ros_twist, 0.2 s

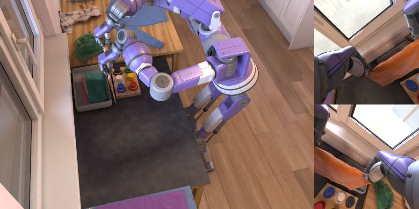R 561 -198 294, 0 0 -100, 100 -1 0, 0, tips 14 38 124, 21 49 125, 4 46 125, -13 47 121. L 564 -18 295, 1 0 -100, -100 1 -1, 0, tips 14 -36 126, 22 -49 125, 4 -46 125, -13 -47 121. Base. Camera 570 1110 1392, -14 -61 -78, -97 22 -1

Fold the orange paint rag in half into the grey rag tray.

right_twist: {linear: {x: 0.000, y: 0.000, z: 0.000}, angular: {x: 0.00, y: 0.00, z: 0.00}}
right_gripper: {position: 0.000}
right_thumb: {thumb_x: 0.000, thumb_y: 0.000, thumb_z: 0.000}
right_index: {index_x: 0.000, index_y: 0.000, index_z: 0.000}
right_middle: {middle_x: 0.000, middle_y: 0.000, middle_z: 0.000}
right_ring: {ring_x: 0.000, ring_y: 0.000, ring_z: 0.000}
left_twist: {linear: {x: 0.000, y: 0.000, z: 0.000}, angular: {x: 0.00, y: 0.00, z: 0.00}}
left_gripper: {position: 0.000}
left_thumb: {thumb_x: 0.000, thumb_y: 0.000, thumb_z: 0.000}
left_index: {index_x: 0.000, index_y: 0.000, index_z: 0.000}
left_middle: {middle_x: 0.000, middle_y: 0.000, middle_z: 0.000}
left_ring: {ring_x: 0.000, ring_y: 0.000, ring_z: 0.000}
cmd_vel: {linear: {x: 0.014, y: -0.021}, angular: {z: 0.00}}
